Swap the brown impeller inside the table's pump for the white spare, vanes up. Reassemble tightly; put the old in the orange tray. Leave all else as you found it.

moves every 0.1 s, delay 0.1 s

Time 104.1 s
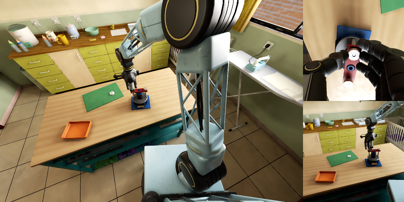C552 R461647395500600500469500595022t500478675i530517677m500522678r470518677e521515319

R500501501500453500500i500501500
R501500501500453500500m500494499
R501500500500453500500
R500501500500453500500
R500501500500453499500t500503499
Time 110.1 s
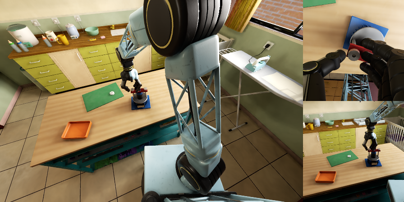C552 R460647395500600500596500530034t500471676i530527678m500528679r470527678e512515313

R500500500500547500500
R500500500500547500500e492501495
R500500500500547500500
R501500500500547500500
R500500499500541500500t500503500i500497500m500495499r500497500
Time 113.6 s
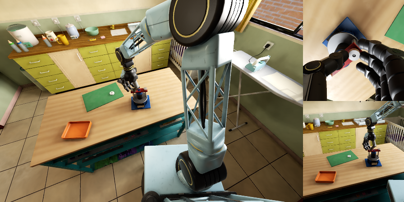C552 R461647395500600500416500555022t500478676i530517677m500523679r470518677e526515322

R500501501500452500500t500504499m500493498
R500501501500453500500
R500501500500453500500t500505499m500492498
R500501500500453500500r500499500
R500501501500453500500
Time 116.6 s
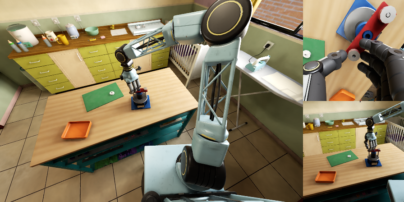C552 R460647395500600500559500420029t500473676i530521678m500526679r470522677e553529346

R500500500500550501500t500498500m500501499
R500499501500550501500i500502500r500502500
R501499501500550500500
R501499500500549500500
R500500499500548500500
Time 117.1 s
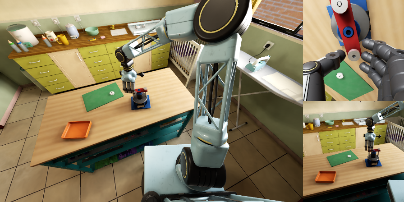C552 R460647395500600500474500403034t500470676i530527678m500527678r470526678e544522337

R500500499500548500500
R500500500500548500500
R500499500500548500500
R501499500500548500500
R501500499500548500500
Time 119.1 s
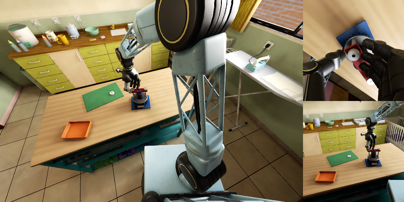C552 R460647395500600500552500586034t500470676i530527678m500527678r470527678e517515316

R499500500500547500500
R500500500500546500500e493500495
R500500500500546500500
R501500500500546500500
R500500500500546500500
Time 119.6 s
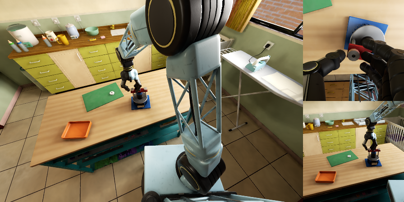C552 R460647395500600500598500519034t500470676i530527678m500527678r470527678e513515313

R500500500500546500500
R500500500500546500500
R500500500500546500500
R500500500500543500500t500503500i500497500m500498500r500498500
R501500500500534500500t500506500i500495500m500495500r500496500
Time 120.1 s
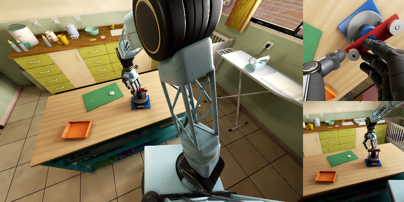C552 R460647395500600500580500440034t500470676i530527678m500527678r470527678e507515310

R501500500500523500500i500495500r500496500
R501500500500511500500t500505500i500496500m500495500r500496500
Rt500501499i500499500m500499500r500501500
Rt500506498i500498499m500497499r500499500
R500500500t500510496i500496498m500495498r500497499
R500500500500497500500t500513495i500495498m500494498r500495498
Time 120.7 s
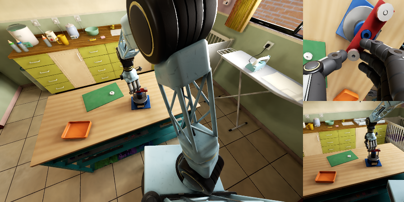C552 R460647395500600500560500420025t500475676i530521678m500523678r470524678e505515308

R500499500500489500500t500512496m500493498
R501499499500478500500i500497499r500497499
R501499499500466500500i500498500m500491498
R501499499500457500500
R501499499500452500500r500499500
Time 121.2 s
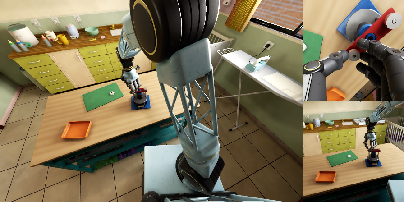C552 R460647395500600500580500440023t500477675i530516676m500524678r470518676e507515309

R501499499500451500500i500499500
R501499499501452500500m500490497r500499500
R501500500501452500500
R502499500500452500500t500511497
R501499500500452500500
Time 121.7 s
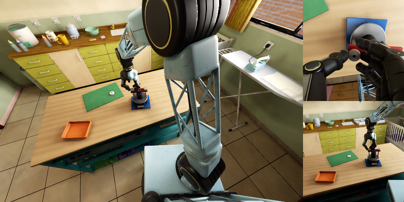C552 R460647395500600500598500521023t500478675i530515676m500524678r470517676e512515313

R501499500500452500500
R502499500500452500500t500510496
R502500501500452500500t500507498i500501501m500492498r500501501
R502500501500452500500t500506498i500502501m500493498
R501500501500452500500t500506498m500492498r500502501
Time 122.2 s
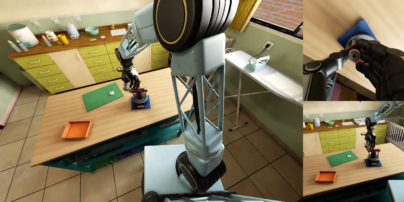C552 R460647395500600500548500588023t500478676i530515676m500524678r470517676e517514316

R501500501500452500500t500505498m500494498
R501500501500452500500i500501500m500493498
R501500501500452500500e514501511
R501500501500453500500
R501500501500453500500t500507498m500492498
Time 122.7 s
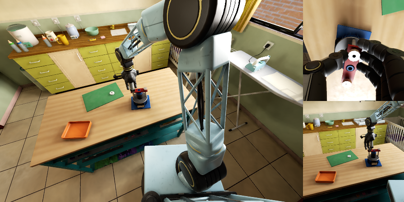C552 R461647395500600500465500594023t500477676i530516677m500524678r470519677e523515320

R500500501500452500500i500499500
R500500501500452500500t500508498r500499500
R500500501500453500500
R500500501500453499500t500507498
R500500501500453499500t500505498i500501500m500493498r500501500
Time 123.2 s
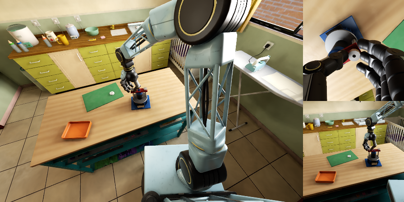C552 R461647395500600500406500535023t500478676i530516677m500524678r470518677e529516325

R500500501500453500500t500504499m500494498
R500500500500453500500t500503499i500502500
R500500500500452500500m500493498
R499500500500452500500t500504499
R500500500500452500500t500506498i500499500m500492498
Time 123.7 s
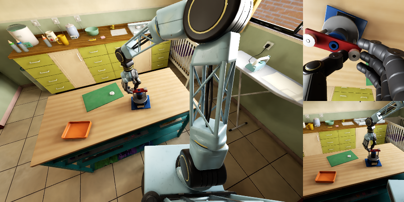C552 R461647395500600500412500452023t500477676i530517677m500524678r470519677e536518330

R500500500500452499500t500507498i500498500r500499500
R500500500500451499500e517510516
R500500500500451500500
R500500500500451500500t500506498m500493498
R500500499500451500500t500504499i500501500m500494498r500501500
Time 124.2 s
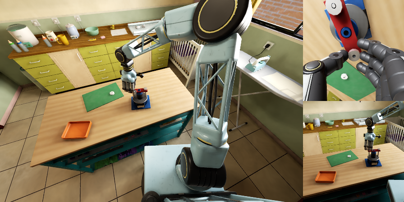C552 R461647396500600500481500402023t500478676i530516677m500523678r470518677e544522337

R500499499500450499500t500503499
R500498500500450500500i500502500
R500498500500451500500r500501500
R500498500500460500500m500493498
R500498499500472500500t500506498i500499500r500499500e514514515
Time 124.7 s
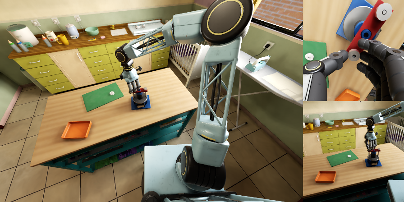C552 R460646396500600500565500424023t500477676i530517677m500523678r470519677e553529345

R500498499500485500500m500492498
Rt500507498
Rt500506498
hold
R500499500
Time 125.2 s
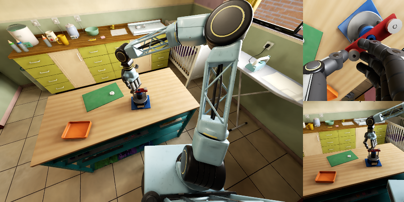C552 R460646395500600500583500444023t500477676i530517677m500523679r470519677e557533349

R500497500t500509497i500498500m500490497r500498500
R500494500t500511496i500497499m500489496r500497499
R500490500t500511496e504502501
R500488500t500511496i500497499m500488496r500498499e506504503
R496488500500505500500t500510497m500487496e504506506
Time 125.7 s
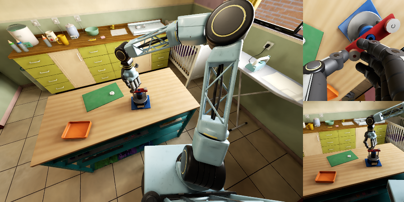C552 R460643395500600500583500444022t500479675i530514676m500524679r470516676e558532349

R490490501500512500500t500509497i500499500m500486496e495503504
R481494501500525500500e480498500
R472496501500536500500
R464498501500542500500
R459501502500543500500
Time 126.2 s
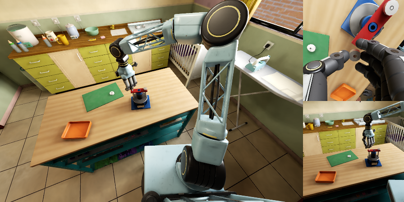C552 R453639396500600500560500420022t500480675i530513676m500525679r470516676e552532350

R457503502500544500500
R456504502500544500500
R457506502501543501500
R457509502501543501500
R458511502501544501500
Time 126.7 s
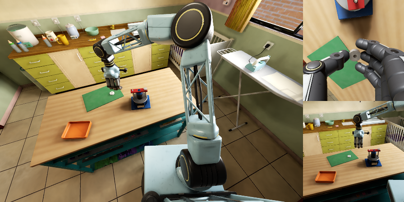C552 R431641397501600499486500401022t500480675i530513676m500525679r470515676e529534349

R458513502501544500500
R459516502500543500500
R461519501500543501500m500485495r500499500
R463522502501544501500e463518500
R465524502501544501500
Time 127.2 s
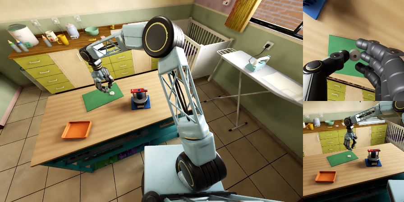C552 R409649398501600499420500440022t500480675i530513676m500525679r470515676e506541348

R467528502501543501500
R471533501501544500500
R474536501500545501500
R479540501500541501500
R486543501501534501500e472519495
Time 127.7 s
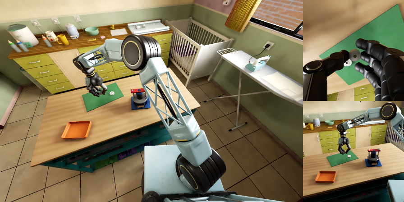C552 R392664399501600500401501516022t500480675i530513676m500525679r470515676e487552347

R491542500501524500500
R496537500501513501500
R500530501
R502521501
R501514499500500500500
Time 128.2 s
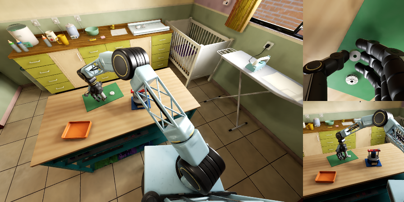C552 R388684399500600500414500551022t500480675i530513676m500525679r470515676e477562347

R501509499
R500505500
hold
hold
R501501500t500505499m500492498
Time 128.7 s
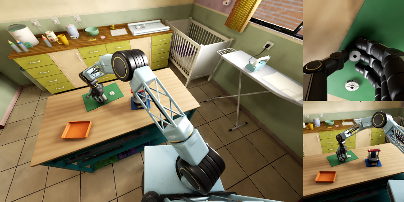C552 R388688399500600500414500551021t500480675i530513676m500524678r470515676e476564348

R501500500t500501500m500499500
Rt500500499i500501500m500501500r500501500
Rt500500499
R500499500t500499499i500502500m500501500r500502500
Rt500499500i500502500m500501500r500502500
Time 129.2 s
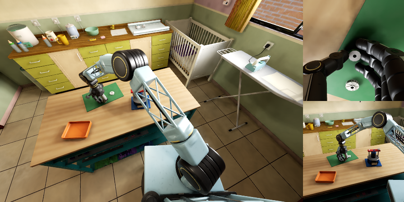C552 R388688399500600500414500551024t500478676i530513676m500525678r470515676e476563348

Rt500496500i500505500m500505500r500505500
Rt500492500i500511501m500507499r500509501
R501499500i500511502m500505500r500509502
Ri500509502m500501500r500507502
Ri500505501m500498500r500504501
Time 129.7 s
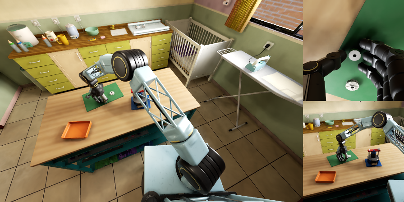C552 R388688399500600500414500551037t500471675i530523677m500532678r470523677e476563348

Rm500497499r500503500
R500498500m500497500r500502500
R500493500
R500487500
R501476500500503500500
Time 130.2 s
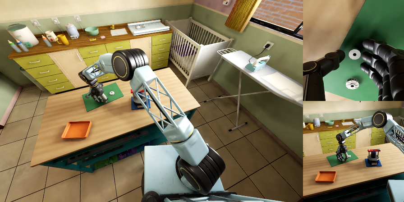C552 R388686399500600500414500551036t500469675i530528678m500528678r470528678e476563347

R503467500500508500500
R507456499500519500500
R514451499500530500500
R522450500500538500500
R530454500499543500500
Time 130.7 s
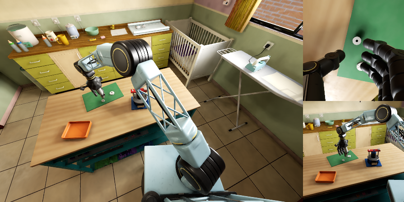C552 R392666399500600501435499576036t500469675i530528678m500528678r470528678e480552342

R537459499499545500500
R543465499499545500500
R547470499500545500500
R550475500500545499500
R552480500499545499500
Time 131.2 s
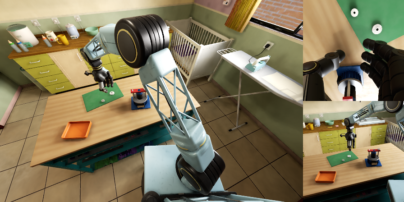C552 R413647399499600501510500599036t500469675i530528678m500528678r470528678e491533329

R554484500499545500500
R555488500500545500500
R555490499500545499500
R555493499499545499500
R556495501499545499500
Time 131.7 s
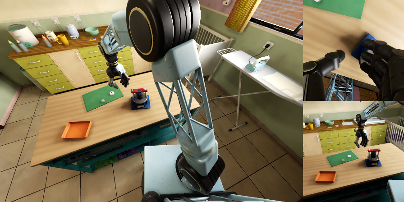C552 R441640399499600501580500560036t500469675i530528678m500528678r470528678e503520317

R556497500500545499500
R555499499500545499500
R555501499500545500500
R554502500500545500500
R547503500500542499500
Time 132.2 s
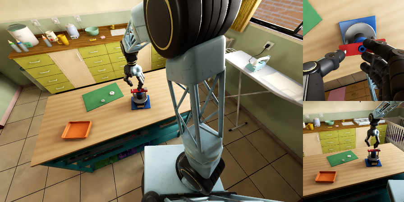C552 R470639398499600500598501482036t500469675i530528678m500528678r470528678e512513308

R538504500499538499500
R526503501499528499500
R518502500500517499500
R508501499
hold
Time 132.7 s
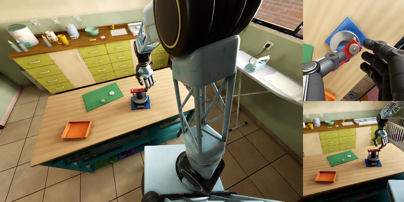C552 R485641398500600500577500436036t500469675i530528678m500528678r470528678e515510305

R500500500500500500500
hold
R500500500500501500500t500501500i500499500m500499500r500499500
R500501500500505500500
R500501501500511500500t500505499i500497499m500497499r500498499
R500502501500520500500t500500501i500499500m500499500r500501500
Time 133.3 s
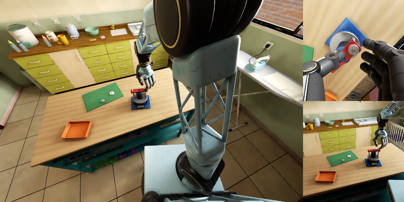C552 R485641398500600500575500434035t500470675i530527678m500527678r470528678e516510304

R500503500500526500500t500500501i500501500m500501500r500500501
R500504500500523500500
R500505500500516500500i500501500m500501500
R501508501500509500500
R500511500t500502500i500499500m500498500r500498500
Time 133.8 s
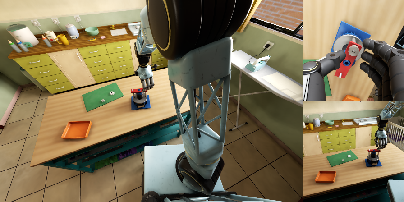C552 R485643399500600500547500411034t500470676i530527678m500527678r470528678e512511305

R500510500t500502499m500499500r500498499
R500507500t500506498i500497499m500497499r500496499
R500504500t500501500i500498500m500499500r500499500
Rt500503500i500499500m500498500r500498500
Rt500507498i500497499m500496499r500496499
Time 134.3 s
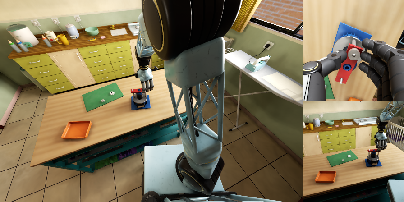C552 R485647399500600500544500410028t500474675i530525677m500525678r470525678e511512306

Rt500499500i500500501m500500501r500501500
Rt500499501i500500501m500500501r500499501
Ri500497501m500501501r500496501
R500500500500499500500t500498501i500495500
Ri500494500
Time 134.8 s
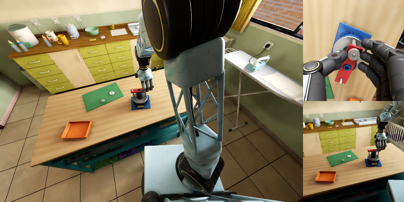C552 R485647399500600500544500410027t500475676i530523678m500525678r470521679e511512306

Rt500507498i500497499m500495499r500497499
R500500501500499500500t500502500i500499500m500498500r500499500
R500501501t500504500i500499500
R500501501500498500500t500505499i500497499m500496499r500496499
R500500500500497500500t500512495i500493497m500491497r500492497
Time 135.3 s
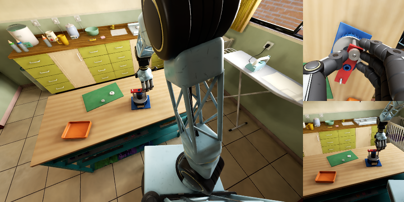C552 R485647399500600500546500411024t500477676i530519678m500524679r470518678e511513307

R500500500500495500500t500516493i500491497m500488496r500490496
R501500500500494500500t500513495m500489497r500494498
R501500499500491500500m500488497
R501500499500489500500t500511496i500499500
R501500499500487500500t500509497i500500501m500489497r500500501
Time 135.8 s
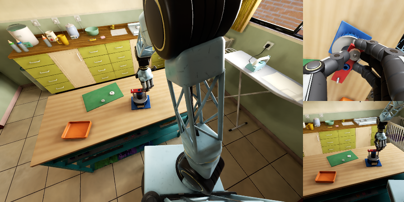C552 R485647399500600500556500417021t500480674i530510675m500524679r470509675e511513307

R501500499500486500500t500508497i500501501m500491497r500501501
R501500499500486500500t500506498i500502501m500491498r500502501
R501500500500488500500t500505499i500502501m500492498r500502501
R501500500500493500500t500504499i500503501m500493498r500503501
Rt500503499
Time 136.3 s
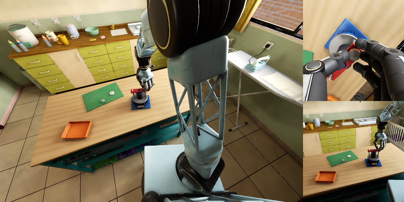C552 R485647399500600500573500432021t500479675i530512676m500524679r470511676e513512308

Rt500503499m500494498
Rt500502500i500502501r500502501
R500500500500498500500t500502499
R500500500500490500500t500503499r500501500
R500500500500481500500m500495499
R501500500500468500500
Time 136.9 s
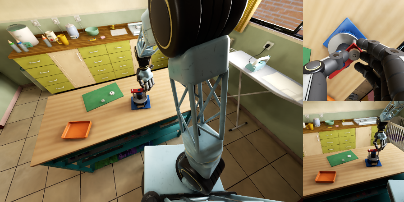C552 R485647399500600500579500439022t500478675i530514678m500524678r470513677e514512308

R501500499500459500500
R501499499500454500500t500504499m500494498
R501499499500453500500
R501500500500453500500
R501500500500453500500m500495499
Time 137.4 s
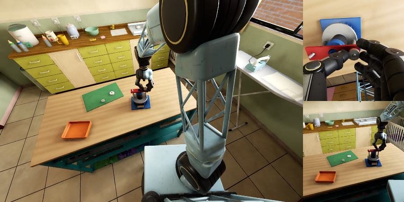C552 R485647398500600500599500511022t500478676i530515678m500523678r470514677e518511309

R500499500500453500500
R501499500500454500500
R501500500500454500500
R501500500500453500500t500504499
R501500500500453500500t500503499
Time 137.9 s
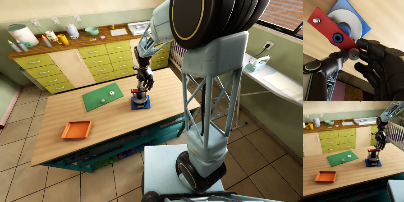C552 R485647398500600500558500581022t500478676i530515678m500523679r470514677e523511311

R501500500500453500500
R500500500500454500500m500496499
R500500501500454500500
R500500501500453500500t500502499
R501500501500453500500
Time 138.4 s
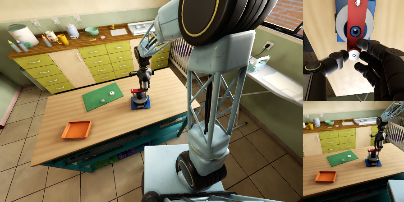C552 R486647398500600500478500598022t500478676i530515678m500523679r470514677e528511314

R501500500500453500500t500503499
R500500500500453500500t500505499
R500500500500454500500m500495498
R500500500500454500500i500500499r500499500
R500500500500453500500
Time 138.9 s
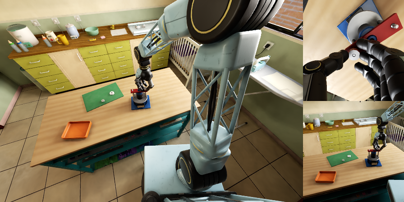C552 R486647398500600500412500548022t500478676i530515678m500523679r470514677e533511316

R500500500500453500500t500503499r500500501
R500500501500453500500i500501501
R500500500500453500500m500495499r500501500
R500500500500454500500m500496499e514503508
R500500500500454500500t500502499
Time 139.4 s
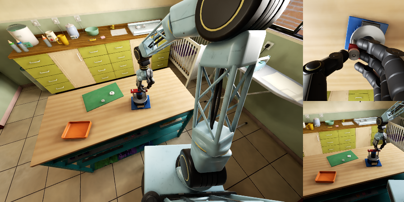C552 R486647398500600500406500466022t500478676i530515678m500523679r470514678e539512319

R500500500500453500500
R499500500500453500500
R500501500500453500500t500504499i500499500
R500501500500453500500t500505499m500495499r500499500
R500500500500453500500t500506498i500499499
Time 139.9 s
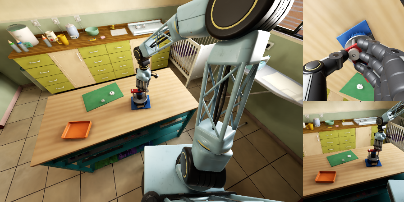C552 R486647399500600500463500407022t500478676i530515678m500523679r470514677e546514323

R500500500500452500500t500505499
R500501500500451500500t500504499
R500500500500452500500t500503499i500501500m500496498r500501500
R500500499500460500500t500501499m500498499
R500501500500470500500t500500499i500500501m500500501r500501500e520510513
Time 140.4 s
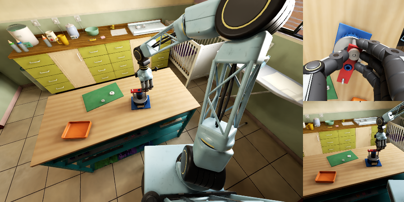C552 R485647399500600500546500411022t500478676i530515677m500523679r470514677e554517328

R500500500500483500500t500499500i500501500m500501500e518509512
Rm500501500r500501500
R500500499500499500500t500499500i500501500
Rt500498500i500502500m500502500r500502500
Rt500494500i500507500m500505500r500507500
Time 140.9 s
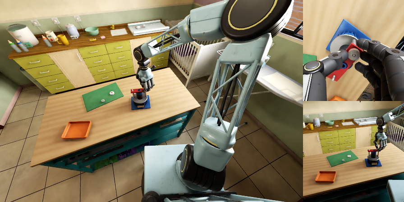C552 R485647399500600500564500423025t500476676i530516677m500525679r470515677e560519332

R500500500500504500500t500492500i500510500m500504499r500511500e502502502
R500500500500513500500t500494500i500509501m500501499r500510501e501501501
R500500500500524500500t500498500
R500499500500536500500t500501500
R500499499500545500500m500499500
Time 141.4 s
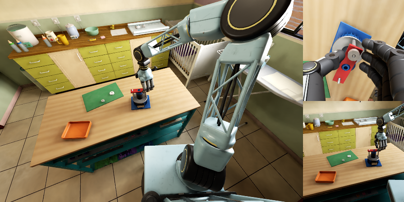C552 R485647398500600500544500410036t500469676i530526678m500528678r470526678e559519331

R500499500500548500500i500501500r500501500
R501500499500548500500
R500499500500549500500
R500499499500549500500
R500499500500548500500
